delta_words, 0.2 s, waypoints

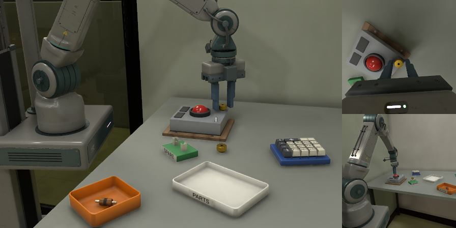R 136 335 1017, 1 100 0, 91 -1 40, 35. Camera 396, -1 33 94, 100 3 0

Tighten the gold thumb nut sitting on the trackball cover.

R right 0 ccw 26
